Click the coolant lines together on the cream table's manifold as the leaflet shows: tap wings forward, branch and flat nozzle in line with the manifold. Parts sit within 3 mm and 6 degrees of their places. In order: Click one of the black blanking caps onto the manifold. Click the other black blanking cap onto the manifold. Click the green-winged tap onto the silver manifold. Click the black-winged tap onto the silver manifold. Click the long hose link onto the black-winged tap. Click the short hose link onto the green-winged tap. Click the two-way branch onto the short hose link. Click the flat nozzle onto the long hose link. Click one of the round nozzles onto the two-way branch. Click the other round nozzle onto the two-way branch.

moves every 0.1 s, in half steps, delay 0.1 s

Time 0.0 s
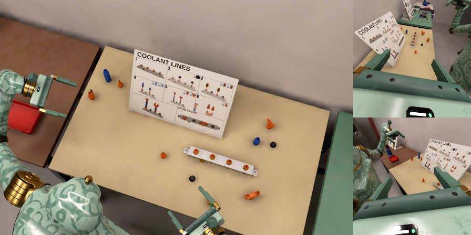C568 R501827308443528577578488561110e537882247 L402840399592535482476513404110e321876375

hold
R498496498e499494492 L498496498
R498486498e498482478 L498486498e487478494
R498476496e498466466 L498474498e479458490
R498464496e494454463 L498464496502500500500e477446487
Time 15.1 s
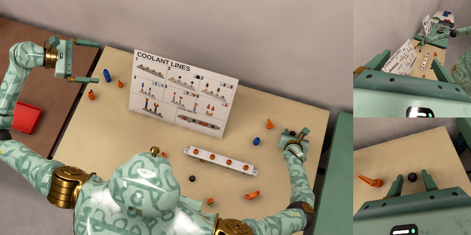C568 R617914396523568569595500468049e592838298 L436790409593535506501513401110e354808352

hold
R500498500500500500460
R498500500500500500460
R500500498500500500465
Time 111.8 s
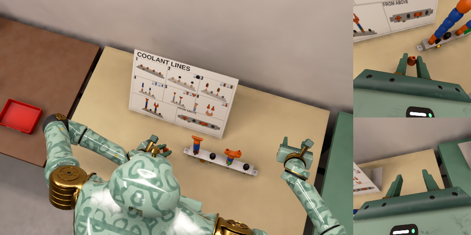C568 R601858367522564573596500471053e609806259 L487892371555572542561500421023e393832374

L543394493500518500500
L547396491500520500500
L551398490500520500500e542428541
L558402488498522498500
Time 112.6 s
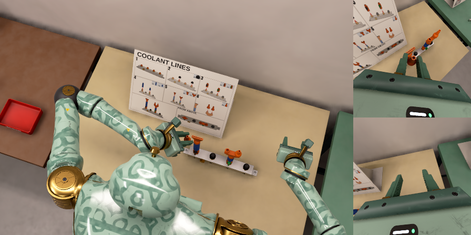C568 R601858367523564573596499471053e609806259 L511851366565572524535500406023e415804389

L590526484500518500500
L580556485500516500500
L566570487500512498500
L545564491500508498500
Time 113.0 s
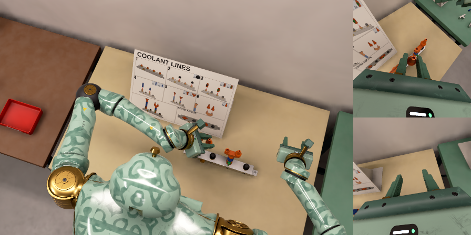C568 R601858367523564573596499471053e609806259 L528855363567573517524500403023e427807388

L527550495500506498500
L512528497
hold
hold
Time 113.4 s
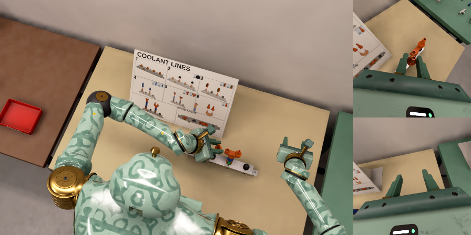C568 R601858367522564573596500471053e609806259 L535865362568572514520500402023e433814385

hold
hold
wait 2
L516502500
L534506502
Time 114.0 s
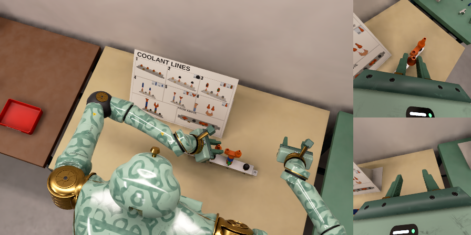C568 R601858367522564573596500471053e609806259 L536866362568572514520500402023e434815385

L542510501
L536512500
L520518500
L506522501
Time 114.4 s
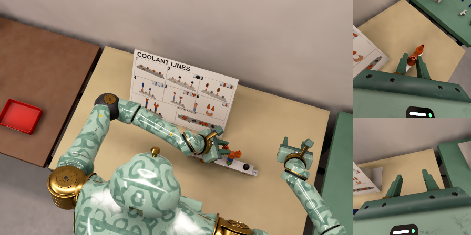C568 R601858367522564573596500471053e609806259 L543868362568572514520500402023e440816383

L500522498500500500500
L500522500
L498524500
L496524500
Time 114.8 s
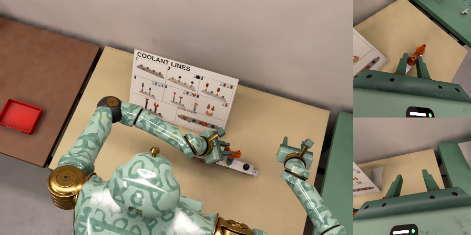C568 R601858367522564573596500471053e609806259 L544873362568572514520500402023e441819382

L496522500
L498526500
hold
L496524500
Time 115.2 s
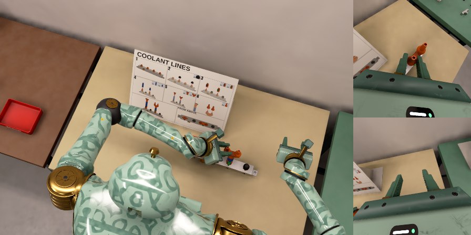C568 R601858367523564573596499471053e609806259 L544873362570570514520500402023e440820381

hold
hold
L496514500e502506496
L498504500
L498496500
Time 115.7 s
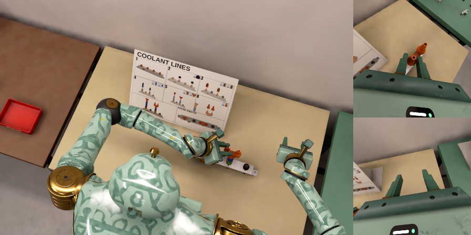C568 R601858367522564573596500471053e609806259 L544873362570570514520500402023e440820381

L496492500
L496490500
hold
hold
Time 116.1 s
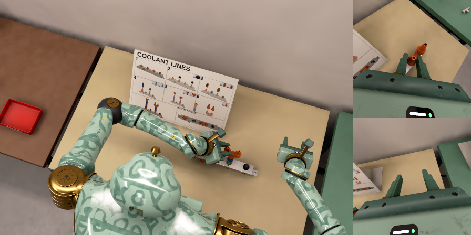C568 R602858367522564573596500471053e609806259 L545873362568572514520500402023e441820381

L496494500500498500510
L496496500
hold
hold
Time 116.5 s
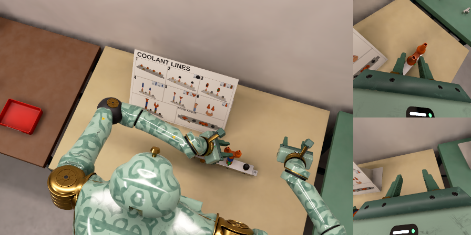C568 R601858367522564573596499471053e609806259 L544873362568572514520500402033e441819381

hold
hold
hold
L486482496
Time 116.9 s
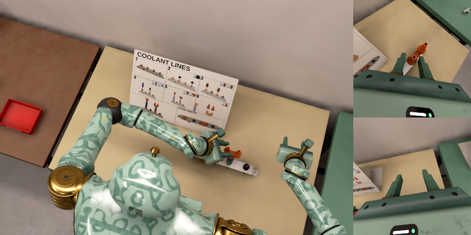C568 R601858367522564573596500471053e609806259 L544873362568572514520500402033e441819381

L472462495
L460440498
L454426501500498500500
L453416505500494500500
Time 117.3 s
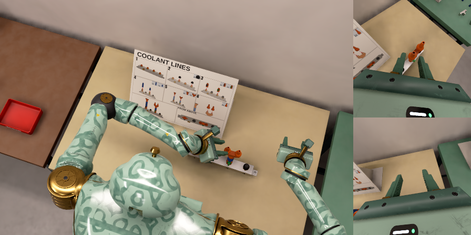C568 R601858367522564573596500471053e609806259 L538864362568572514521500402033e436815384

L457412509500492500500
L458414511500494500500
L462420512500494500500
L471436511
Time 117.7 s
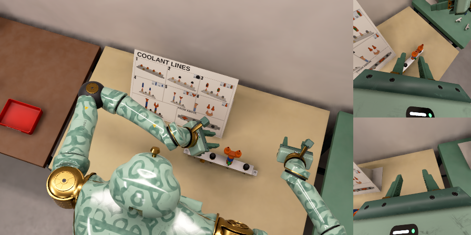C568 R601858367522564573596500471053e609806259 L529847364567572518525500403033e429803388

L481456508
L492478503498498500500
hold
L498498500500500500500
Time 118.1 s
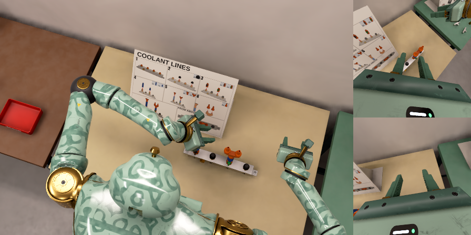C568 R601858367522564573596500471053e609806259 L525839365567572519527500404033e424795389

hold
hold
L500500498
hold
hold
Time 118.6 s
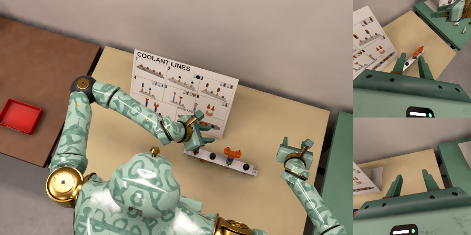C568 R601858367522564573596500471053e609806259 L525839365567572519527500404033e424795389

hold
hold
hold
hold
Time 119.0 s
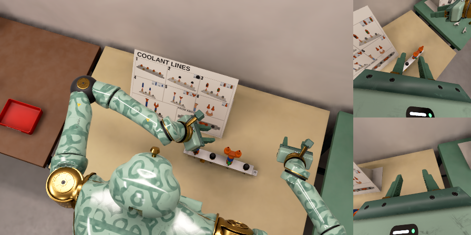C568 R601858367522564573596500471053e609806259 L525839365567572519527500404033e424795389

hold
hold
hold
hold
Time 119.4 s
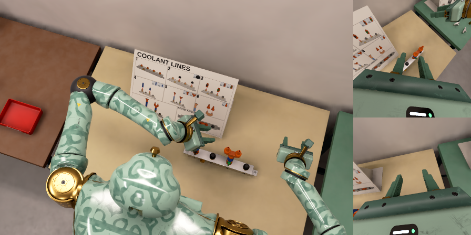C568 R601858367522564573596500471053e609806259 L525839365567572519527500404033e424795389

done
